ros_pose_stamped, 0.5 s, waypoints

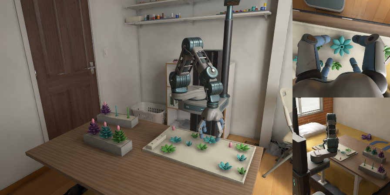R 417 228 55, -1 -1 -100, 59 80 -1, 92, tips 0 -56 158, 55 0 158, 0 55 158, -55 0 158. Base. Camera 1450 539 601, -78 -55 -30, -57 82 -4
pose: {position: {x: 0.4168, y: 0.2282, z: 0.0554}, orientation: {x: -0.312, y: -0.950, z: 0.004, w: 0.001}}
gripper: {position: 0.0920}
thumb: {thumb_x: 0.0000, thumb_y: -0.0557, thumb_z: 0.1576}
index: {index_x: 0.0554, index_y: 0.0000, index_z: 0.1577}
middle: {middle_x: 0.0000, middle_y: 0.0553, middle_z: 0.1578}
ring: {ring_x: -0.0554, ring_y: 0.0000, ring_z: 0.1575}
base: {forward: 0.0000, left: 0.0000, turn_left: 0.000}

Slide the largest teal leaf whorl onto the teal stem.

pose: {position: {x: 0.4171, y: 0.2295, z: 0.0291}, orientation: {x: -0.312, y: -0.950, z: 0.002, w: 0.001}}
gripper: {position: 0.0922}
thumb: {thumb_x: 0.0000, thumb_y: -0.0556, thumb_z: 0.1576}
index: {index_x: 0.0558, index_y: 0.0000, index_z: 0.1577}
middle: {middle_x: 0.0000, middle_y: 0.0557, middle_z: 0.1578}
ring: {ring_x: -0.0558, ring_y: 0.0000, ring_z: 0.1576}
